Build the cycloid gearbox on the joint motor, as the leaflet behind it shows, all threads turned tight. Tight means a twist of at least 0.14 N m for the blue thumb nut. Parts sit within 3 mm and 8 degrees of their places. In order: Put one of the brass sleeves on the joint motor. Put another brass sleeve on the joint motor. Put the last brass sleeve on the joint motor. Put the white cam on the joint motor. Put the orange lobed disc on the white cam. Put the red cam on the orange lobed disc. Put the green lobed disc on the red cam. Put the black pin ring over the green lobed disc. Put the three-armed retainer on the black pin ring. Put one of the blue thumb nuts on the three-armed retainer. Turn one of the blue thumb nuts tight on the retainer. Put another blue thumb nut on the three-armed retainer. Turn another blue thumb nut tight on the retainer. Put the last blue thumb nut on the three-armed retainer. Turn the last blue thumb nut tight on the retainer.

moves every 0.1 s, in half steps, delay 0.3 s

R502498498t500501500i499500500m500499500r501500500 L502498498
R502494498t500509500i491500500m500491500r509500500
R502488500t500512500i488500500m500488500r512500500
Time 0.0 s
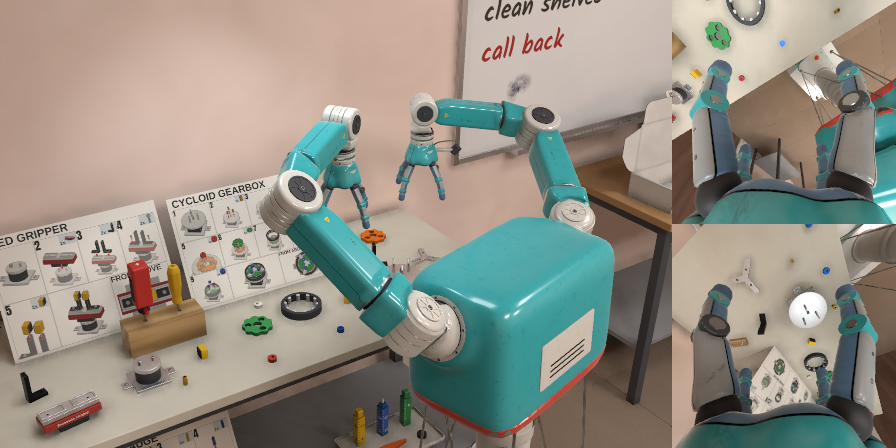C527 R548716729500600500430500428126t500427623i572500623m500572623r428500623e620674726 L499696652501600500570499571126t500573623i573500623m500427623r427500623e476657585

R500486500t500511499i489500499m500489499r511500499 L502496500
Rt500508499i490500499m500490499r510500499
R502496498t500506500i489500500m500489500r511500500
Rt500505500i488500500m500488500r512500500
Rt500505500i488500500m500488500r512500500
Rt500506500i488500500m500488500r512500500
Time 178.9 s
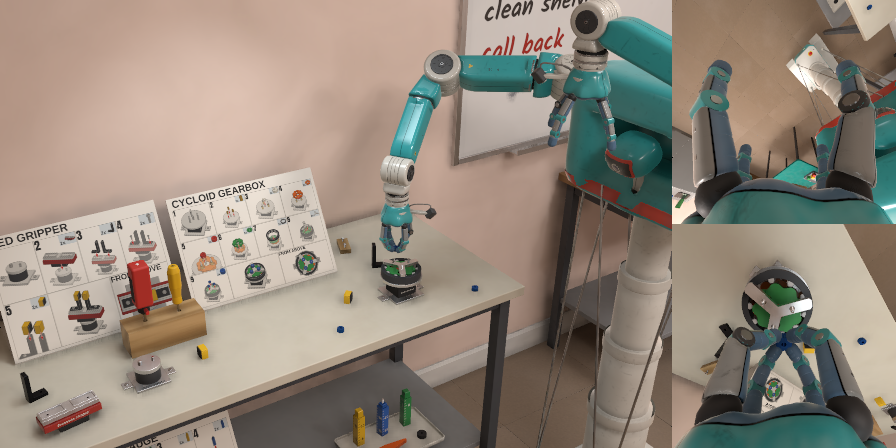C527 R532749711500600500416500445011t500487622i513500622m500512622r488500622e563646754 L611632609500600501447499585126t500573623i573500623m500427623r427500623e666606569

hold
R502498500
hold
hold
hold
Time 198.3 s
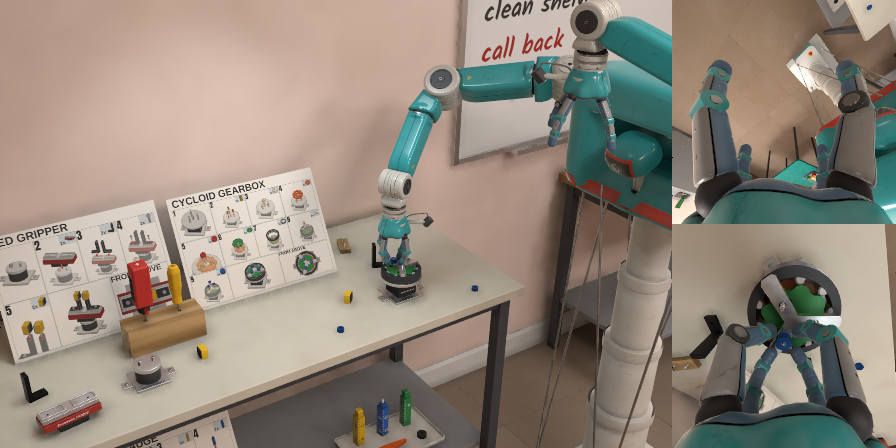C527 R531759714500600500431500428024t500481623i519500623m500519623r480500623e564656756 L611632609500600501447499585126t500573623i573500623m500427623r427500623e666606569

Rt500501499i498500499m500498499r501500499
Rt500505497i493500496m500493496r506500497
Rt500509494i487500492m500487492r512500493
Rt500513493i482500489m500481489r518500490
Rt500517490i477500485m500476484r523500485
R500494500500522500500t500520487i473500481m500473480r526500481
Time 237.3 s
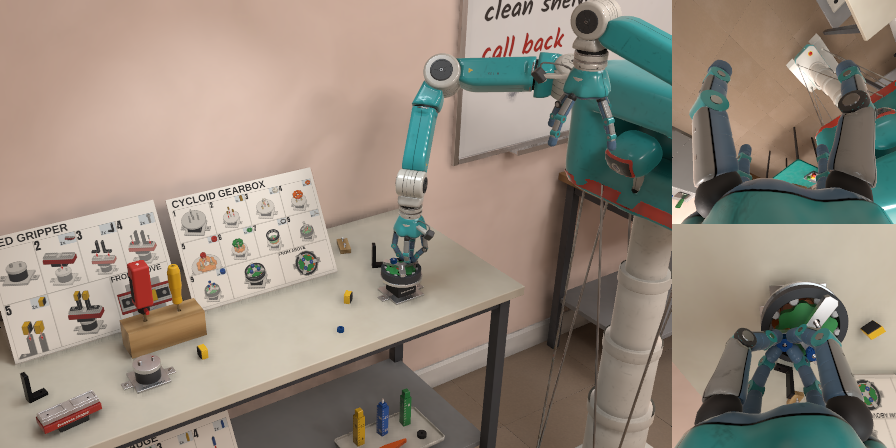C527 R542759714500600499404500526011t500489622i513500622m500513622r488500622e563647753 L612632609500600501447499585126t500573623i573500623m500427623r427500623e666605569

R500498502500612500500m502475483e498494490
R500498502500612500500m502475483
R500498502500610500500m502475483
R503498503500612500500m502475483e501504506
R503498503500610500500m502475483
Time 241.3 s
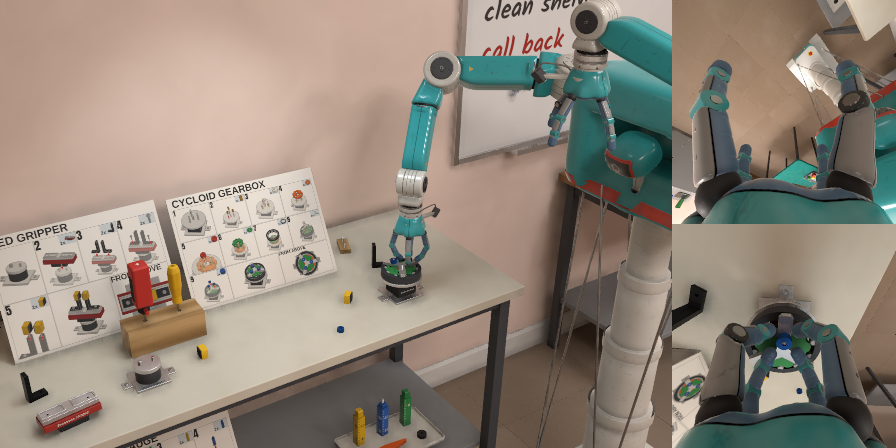C527 R541759714500600500488500401029t500478623i521500623m500521623r479500623e562645749 L611632609500600501447499585126t500573623i573500623m500427623r427500623e666606569

R500496502500390500500
R500498500500390500500
R502498502500390500500
R502498500500390500500e500502500
R502498502500390500500
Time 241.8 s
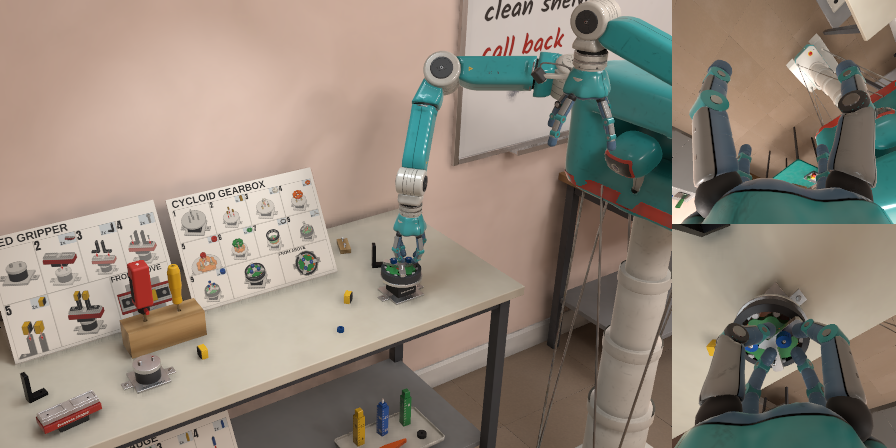C527 R541758714500600500566500425029t500478624i521500623m500521623r479500623e563645751 L611632609500600501447499585126t500573623i573500623m500427623r427500623e666606569

R500496500500390500500
R500496502500392500500
R500498502498390500500
R502498502500390500500e500500500
R502496500500392500500
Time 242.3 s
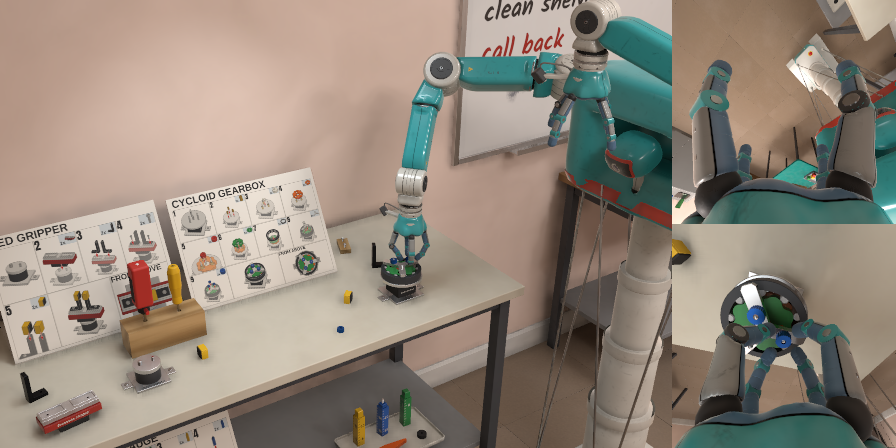C527 R541758714500600500600500507029t500478624i521500623m500521623r479500623e563647753 L611632609500600501447499585126t500573623i573500623m500427623r427500623e666605569

R502496498500390500500
R500498502500390500500
R500498502500390500500
R502498502500392500500e500500498
R502498500498390500500
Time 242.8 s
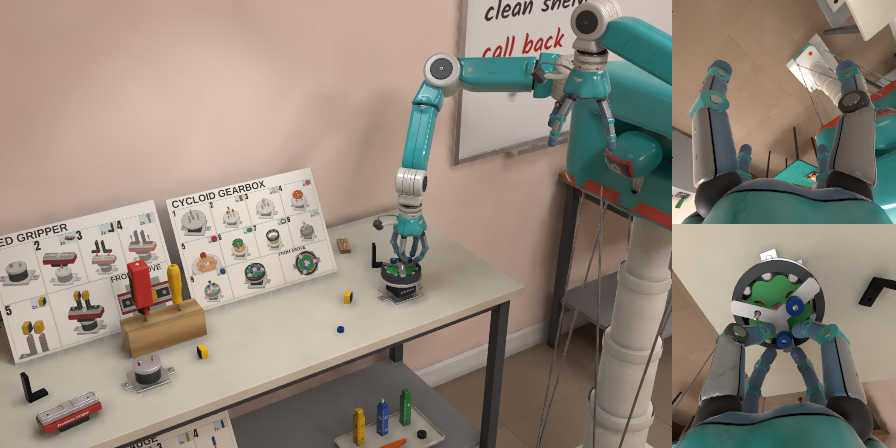C527 R541758714500600500547500588029t500478624i521500623m500521623r479500623e563647754 L611632609500600501447499585126t500573623i573500623m500427623r427500623e666606569

R502496500498390500500
R503498503500390500500
R500496502500390500500
R500498500500392500500e499498496
R502498500500390500500
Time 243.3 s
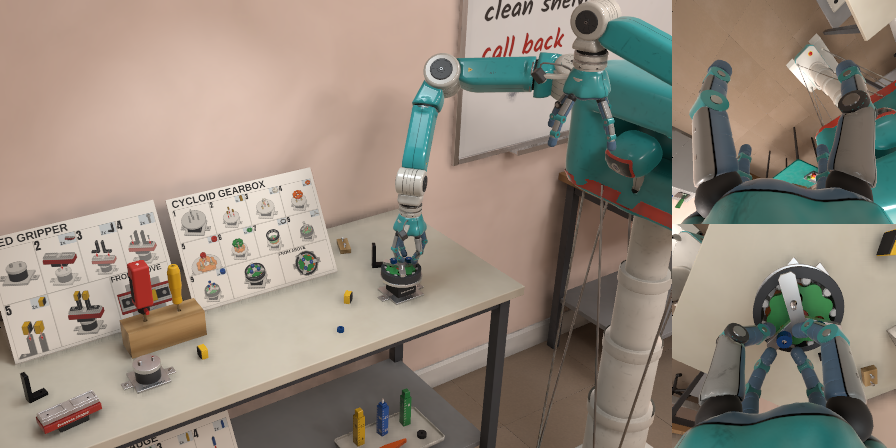C527 R541758714500600500441500581029t500478624i521500623m500521623r479500623e563648755 L611632609500600501447499585126t500573623i573500623m500427623r427500623e666605569

R502496500500390500500
R502496502500390500500
R500498502500390500500
R502498502500390500500e500502500
R502498502500394500500
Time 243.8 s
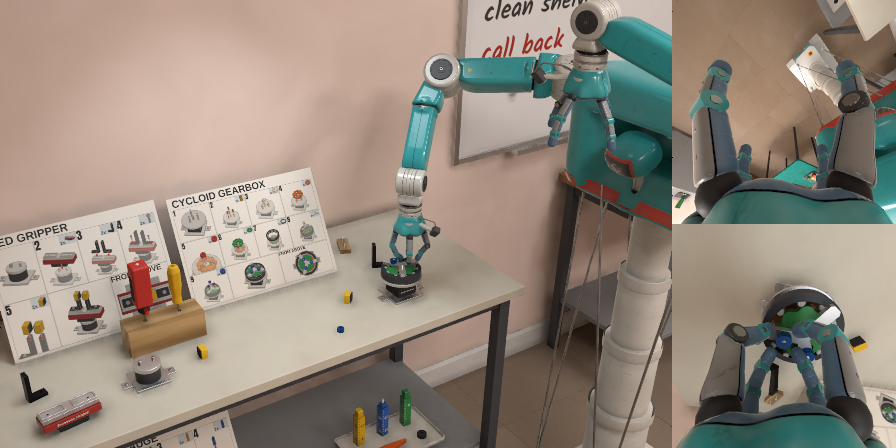C527 R541758714500600500400500504029t500478624i521500623m500521623r479500623e563648755 L611632609500600501447499585126t500573623i573500623m500427623r427500623e666605569

R502500500500418500500
R500502500500450500500
R500502502500476500500
hold
R502498500
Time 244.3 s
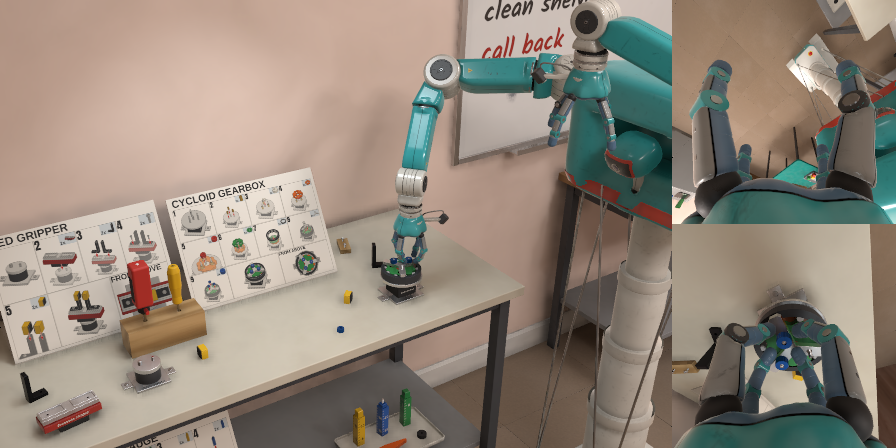C527 R541759714500600500441500419029t500478624i521500623m500521623r479500623e564649755 L611632609500600501447499585126t500573623i573500623m500427623r427500623e666605569

hold
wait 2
Rt500506500i495500500m500495500r504500500
hold
Rt500506499i495500500m500495500r505500500
Rt500505500i495500500m500495500r505500500
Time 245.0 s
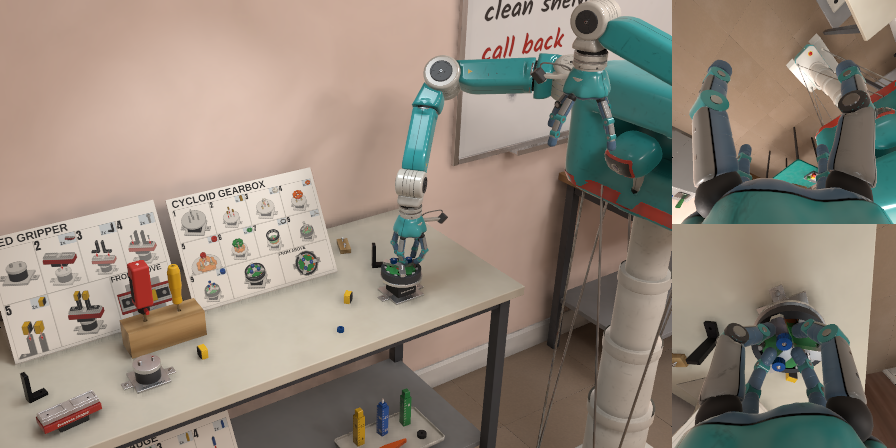C527 R541759714500600500446500416028t500479624i521500623m500521623r479500623e564650755 L611632609500600501447499585126t500573623i573500623m500427623r427500623e666605569

Rt500503500i496500500r505500500
Rt500505498i493500497m500493497r506500497
Rt500512492i483500489m500482489r517500490
Rt500516489i478500485m500476484r521500485
R500496502500524500500t500513492i482500489m500480488r517500490
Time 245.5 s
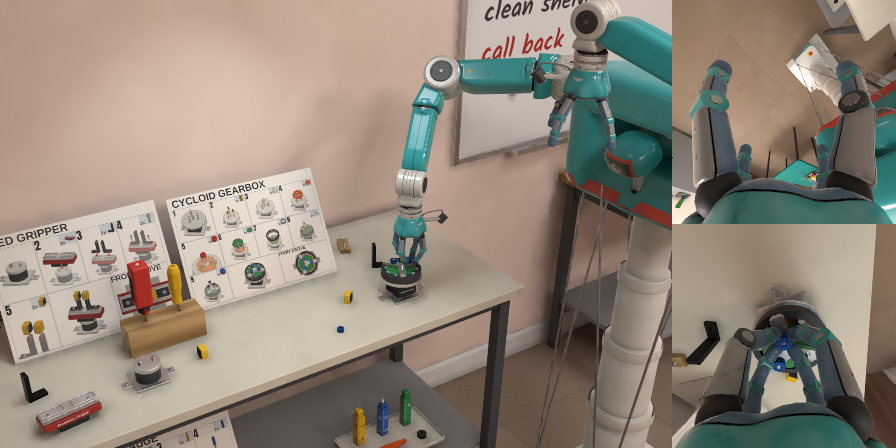C527 R541759714500600500446500416015t500486624i514500623m500515624r485500623e564650755 L611632609500600501447499585126t500573623i573500623m500427623r427500623e666605569

R500494502500568500500t500514492i480500488m500479487r519500489e500494498
R500494502500600502500t500516490i477500485m500475483r522500486
R500496502500610502500t500517489i476500484r523500485
R500494502498612500500r522500485
R500494502498614500500i477500484e500492500
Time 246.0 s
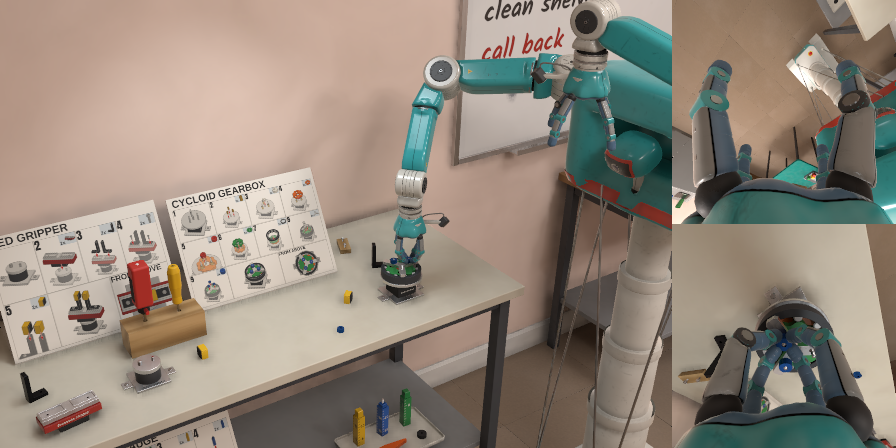C527 R541759714500600500422500438012t500488622i512500622m500513622r487500621e564650755 L611632609500600501447499585126t500573623i573500623m500427623r427500623e666605569

R502494502500612500500
R502494502500610500500
R500494502500612500500
R502494502500612500500
R502494502500612500500t500515491i479500487m500477485r520500488e499492496
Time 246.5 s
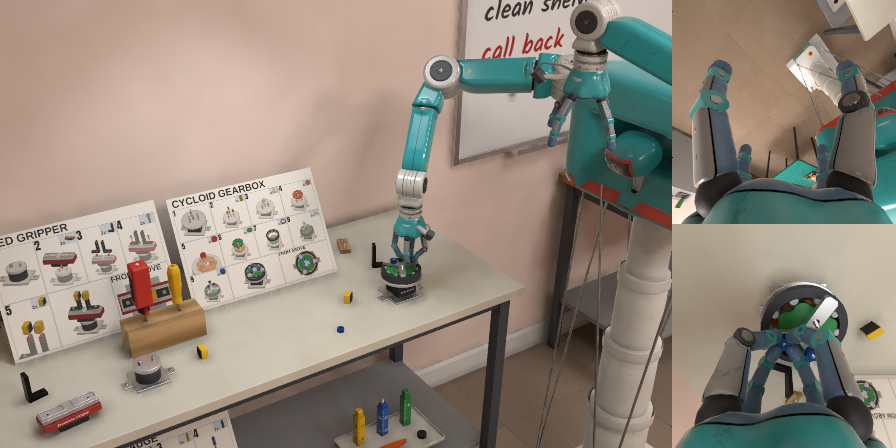C527 R541759714500600500406500535011t500488622i512500622m500513622r487500621e563649754 L611632609500600501447499585126t500573623i573500623m500427623r427500623e666605569

R502494502500612500500t500517489i477500484m500475482r522500485
R502494502500612500500
R502494502500612500500
R502494502500614500500t500514492i480500488m500479487r518500489e499492496
R502494502500612500500t500515490i479500486m500477485r520500487
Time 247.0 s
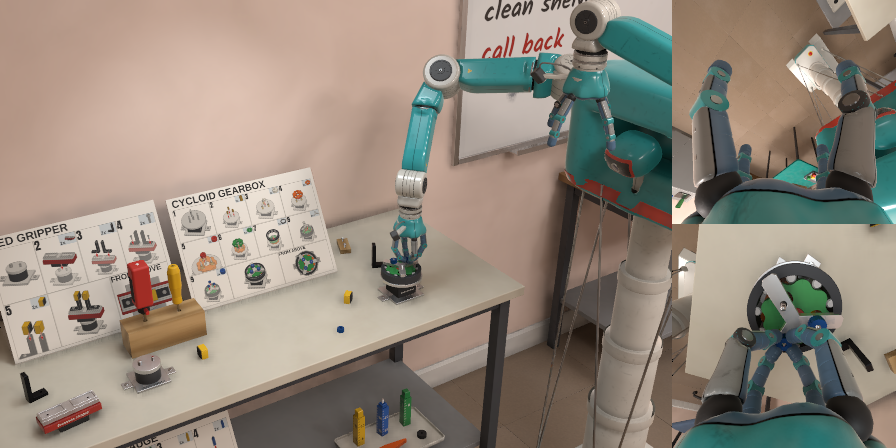C527 R541760714500600500472500596011t500488622i512500622m500513622r487500621e563648754 L611632609500600501447499585126t500573623i573500623m500427623r427500623e666605569

R502494502500612500500t500517489i476500484m500475482r522500485
R502494502500612500500t500515491i480500487m500478486r519500488
R502494502500612500500t500512493i484500490m500482489r515500491
R502494502500612500500t500513492i482500489m500481488r517500490e499490494
R502494502500612500500t500512493i484500490m500482489r516500491
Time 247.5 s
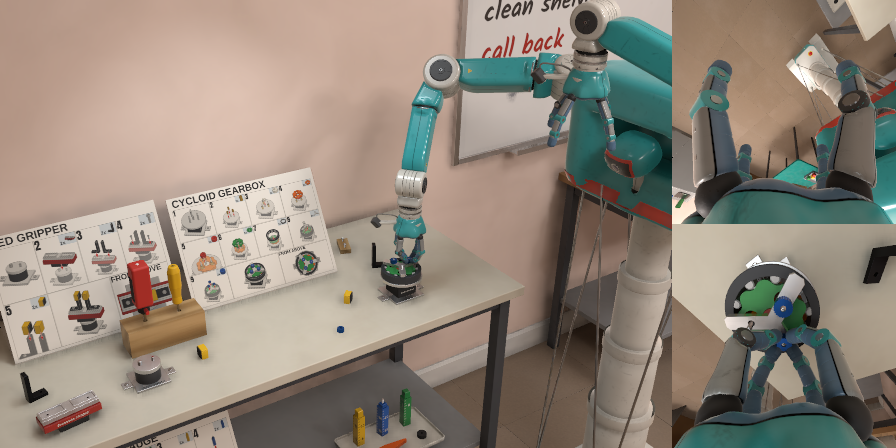C527 R541760714500600500576500565011t500488622i512500622m500513622r487500621e563648753 L611632609500600501447499585126t500573623i573500623m500427623r427500623e666605569

R502494500500612500500t500514492i482500489m500480488r518500490
R502494500500612500500t500513493i483500491m500481489r516500491
R502494500500612500500
R502494500500612500500i483499490m500481488
R502494500500614500500t500512493i484499490m500482489e498490490
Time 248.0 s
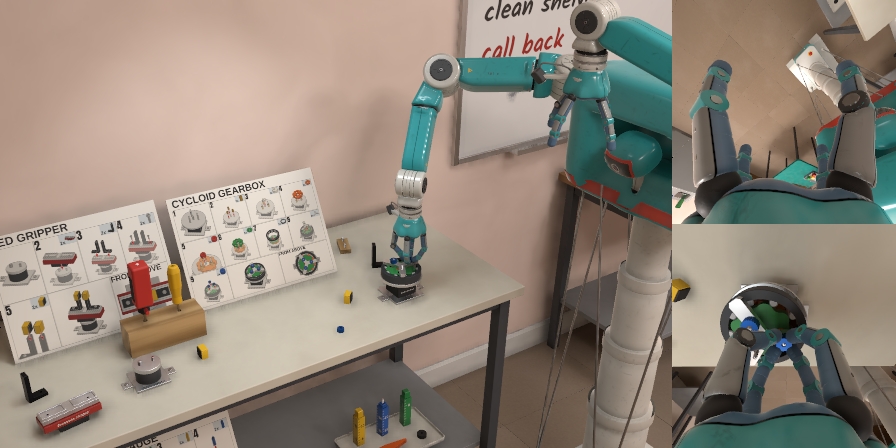C527 R541760714500600500595500467012t500488622i512500622m500513622r487500622e563647752 L611632609500600501447499585126t500573623i573500623m500427623r427500623e666605569

R502494500500614500500i484499491r515499492
R502494500500612500500i484499490r516499491
R502494502500586500500t500513493i483499490m500481488r516499491
R502494502500544500500
Rt500513492i482499489m500480487r517499490
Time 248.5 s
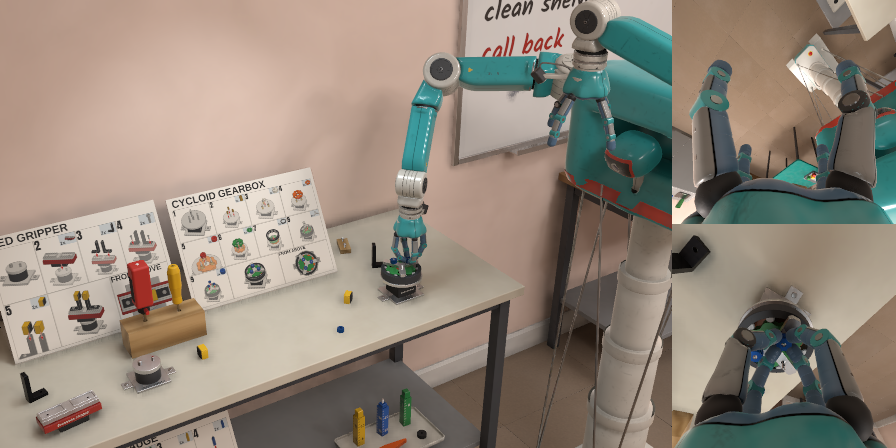C527 R541760714500600500520500402012t500487622i512500622m500513622r487500622e562646750 L611632609500600501447499585126t500573623i573500623m500427623r427500623e666605569

hold
Ri483499490m500481488r516499491
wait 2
R502492502
hold
Rt500510494i486499492m500483490r513499493
Rt500512493i484499490m500481488r516499491
Ri484499490r516499491
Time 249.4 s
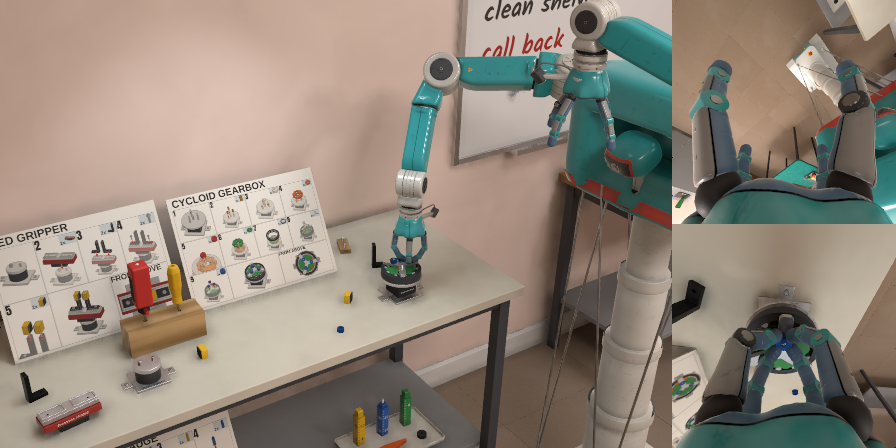C527 R541759714500600500491500400012t500488622i512500622m500513622r487500622e562645750 L611632609500600501447499585126t500573623i573500623m500427623r427500623e666605569

R502492502t500510494i486499492m500484491r513499493
Rt500503498i495500498m500494497r505500498
R502490502t500499500i501500500m500501500r499500500
Rt500498500i502500500m500502500r498500500
Rt500497500i503500500m500503500r497500500
Rt500496500i504500500m500504500r496500500
Rt500495500i505500500m500505500r496500500
Ri505500500r496500500
Rt500497501r497500501
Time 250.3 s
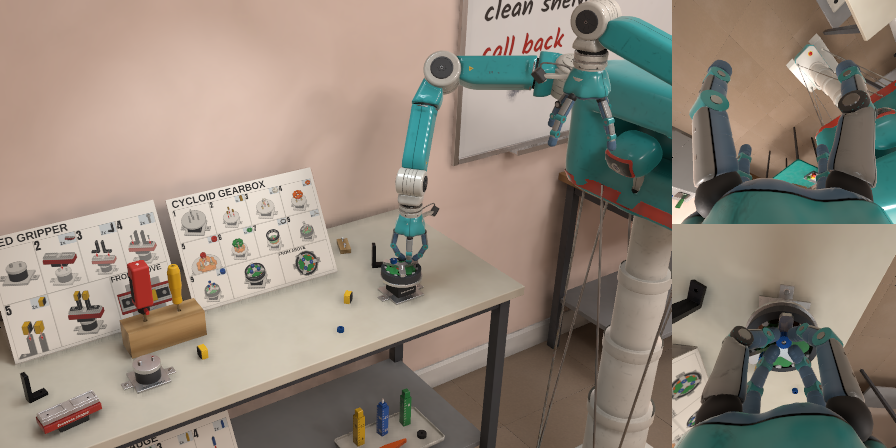C527 R542758714500600500491500400018t500484622i515500623m500516623r484500622e562645750 L612632609500600501447499585126t500573623i573500623m500427623r427500623e666605569

hold
Ri501500501
hold
R502496500
R502494500500494500500
R500494500500482500500
R500494502500448500500
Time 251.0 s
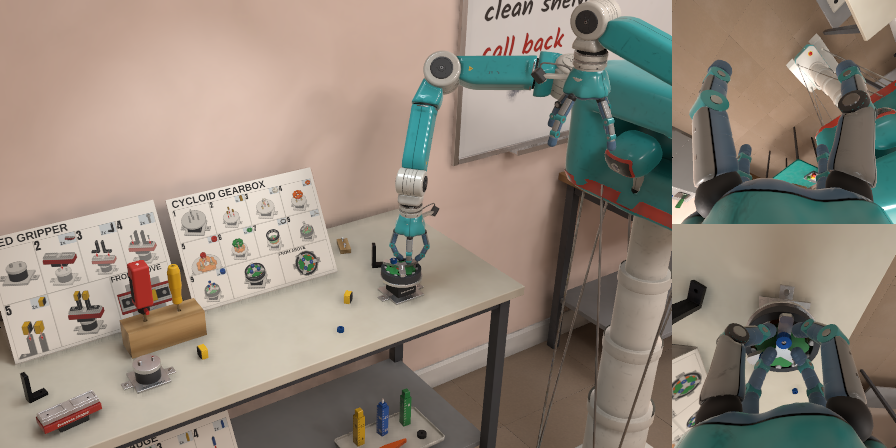C527 R542759714500600500491500400028t500479623i521500623m500521623r479500623e562645750 L611632609500600501447499585126t500573623i573500623m500427623r427500623e666605569

R502496502500414500500
R502498502500394500500
R502498502500390500500e500502502
R500496502500392500500
R500496498498392500500
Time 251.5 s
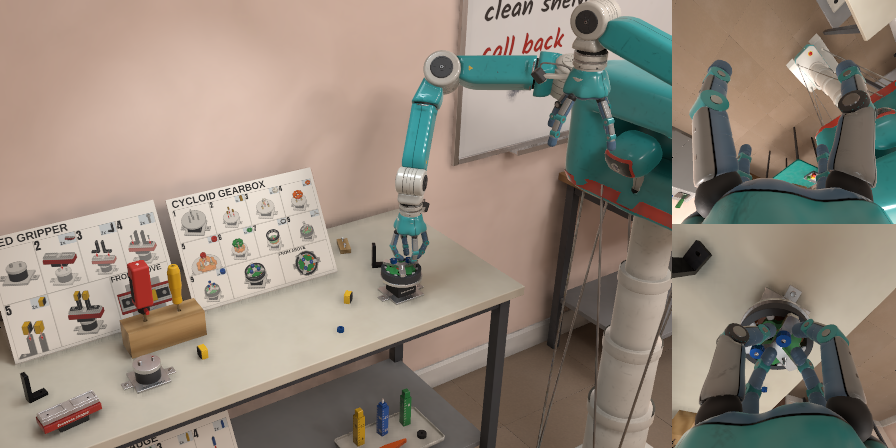C527 R542758714500600500536500407028t500479623i521500623m500521623r479500623e563645751 L611632609500600501447499585126t500573623i573500623m500427623r427500623e666605569

R502498500500392500500
R502498502500390502500
R502498502500392500500e500500500
R500498502500392500500
R500496500498392500500
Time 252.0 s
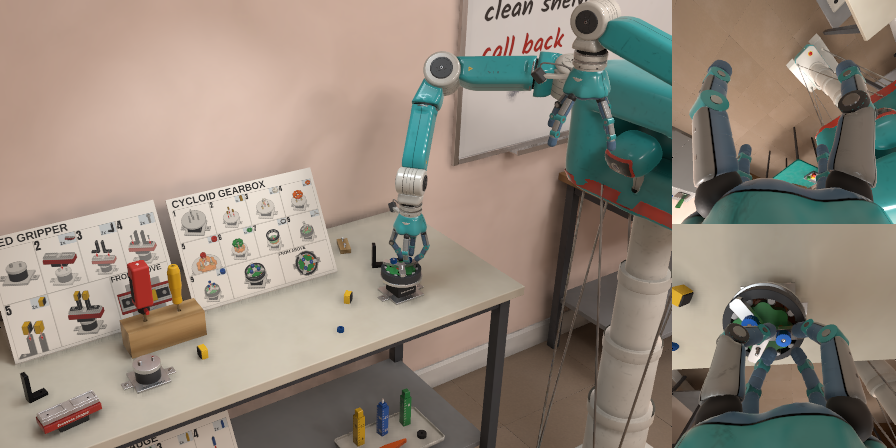C527 R542758714500600500598500481028t500479623i521500623m500521623r479500623e563646752 L611632609500600501447499585126t500573623i573500623m500427623r427500623e666605569

R502496502500390500500
R502498502500390500500
R502498500500392500500e500500498
R500496500500392500500
R502496500500390500500
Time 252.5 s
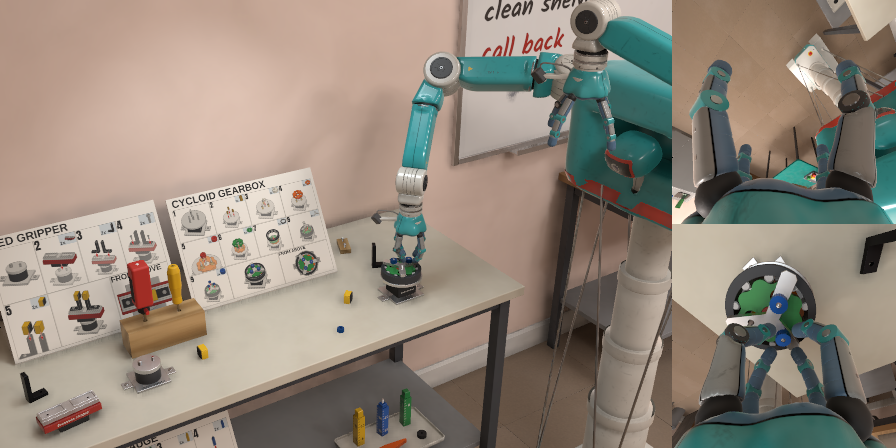C527 R542758714500600500568500573028t500479623i521500623m500521623r479500623e563647754 L611632609500600501447499585126t500573623i573500623m500427623r427500623e666605569

R500498502500390500500
R500498502500392500500
R500496502500392500500e500500500
R502496502500392500500
R502498500498390500500
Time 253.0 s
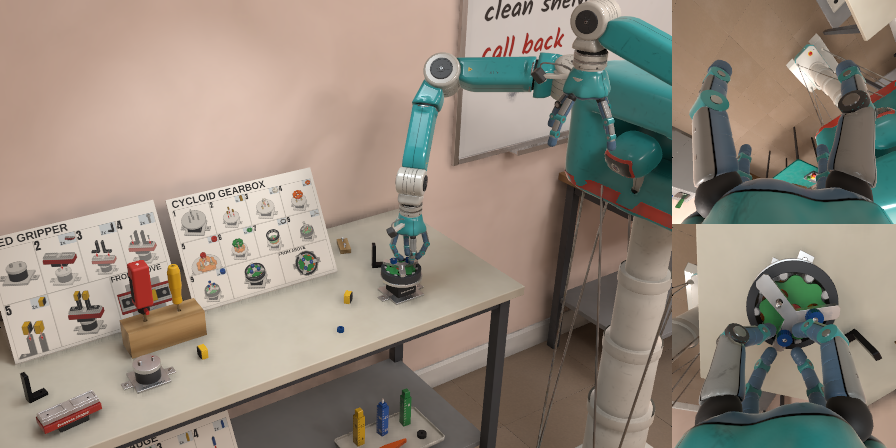C527 R541758714500600500475500597028t500479623i521500623m500521623r479500623e563647754 L611632609500600501447499585126t500573623i573500623m500427623r427500623e666606569

R502498502500390500500
R502498502500392500500
R502498500500392500500e500500498
R500496500500392500500
R500496500500390500500
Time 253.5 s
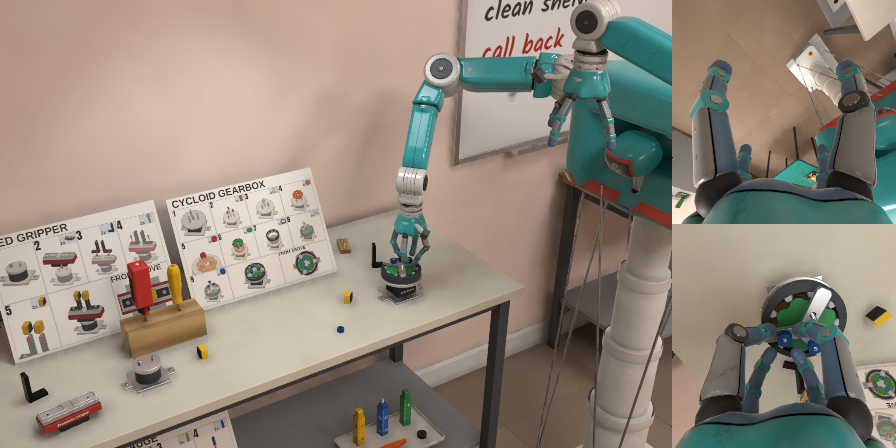C527 R542758714500600500408500540028t500479623i521500623m500521623r479500623e564648755 L611632609500600501447499585126t500573623i573500623m500427623r427500623e666605569

R500498502500392500500
R502498502500398500500e500498498
R502500502500420500500
R502504500500450500500
R500504500500474500500
